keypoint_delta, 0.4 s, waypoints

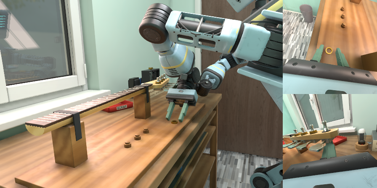R 115 188 1132, -98 -10 -16, -16 -1 99, 0. L 112 251 803, -40 66 -64, -85 0 53, 40. Base. Camera 286, -1 19 98, 100 5 0

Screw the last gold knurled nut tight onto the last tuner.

R500498499501496501501496501 L458467463569568548595568592 B500500500
